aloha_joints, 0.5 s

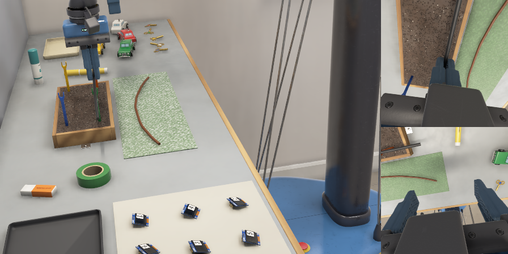R joints -22 25 83 0 -108 22, 545 -31 203, 0 0 -100, 0 -100 0, 94. L joints -1 31 55 0 -87 -89, 615 208 108, 0 0 -100, -100 0 0, 5. Torso joints 833. Camera 575 1385 528, -13 -89 -44, -98 18 -7
[-0.014, 0.548, 0.967, 0.002, -1.517, -1.556, 0.05, -0.378, 0.437, 1.447, 0.000, -1.884, 0.377, 1.00, 0.833]

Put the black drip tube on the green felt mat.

[-0.015, 0.518, 1.152, 0.002, -1.671, -1.555, 0.00, -0.378, 0.437, 1.447, 0.000, -1.884, 0.377, 1.00, 0.833]
